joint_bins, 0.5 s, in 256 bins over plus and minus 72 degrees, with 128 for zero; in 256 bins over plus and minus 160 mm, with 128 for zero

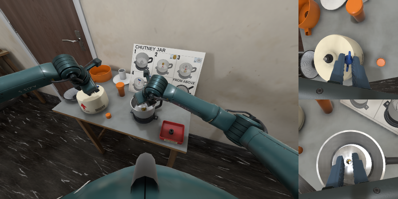R joints 54 16 -63 98 -146 82 39, 530 17 115, 51 25 -82, 46 -89 2, 17. L joints 78 53 -80 105 -124 73 -1, 564 246 170, 55 1 -84, -69 -56 -46, 15. Torso joints 399. Base. Head -1 44. Camera 111 -2 530, 72 -2 -70, -3 -100 0

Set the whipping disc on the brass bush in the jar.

127 128 127 127 127 126 128 1 128 128 128 128 128 128 128 0 128 128 128 128 128 128
